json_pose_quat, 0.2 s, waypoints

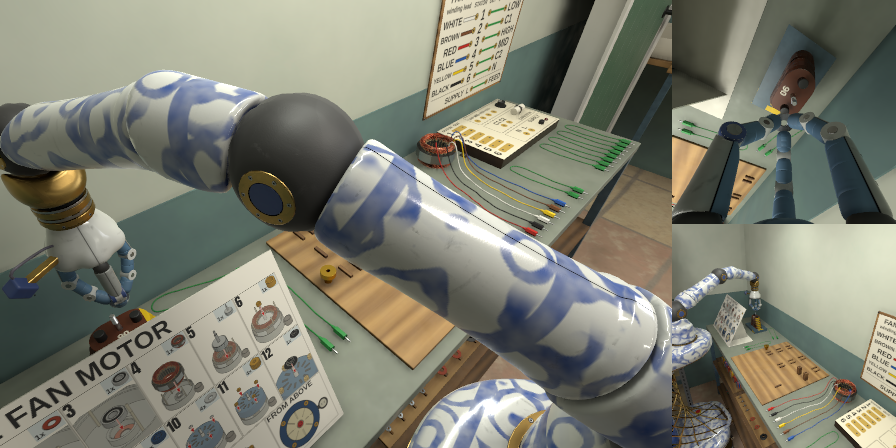R 674 141 187, 0 0 -100, 98 -19 0, 12, tips 0 -12 147, 12 7 147, -14 8 147. Base. Camera 204 243 632, 44 -62 -65, -81 -58 0
{"arm": {"position": [0.674, 0.141, 0.187], "rotation": [0.000, -0.770, -0.638, -0.001], "gripper": 0.012, "thumb": [0.000, -0.012, 0.147], "index": [0.012, 0.007, 0.147], "middle": [-0.014, 0.008, 0.147]}, "base": [0.000, 0.000, 0.000]}

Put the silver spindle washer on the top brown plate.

{"arm": {"position": [0.683, 0.158, 0.173], "rotation": [0.000, -0.770, -0.638, -0.004], "gripper": 0.000, "thumb": [0.000, -0.006, 0.144], "index": [0.002, 0.002, 0.142], "middle": [-0.004, 0.003, 0.142]}, "base": [0.000, 0.001, 0.000]}
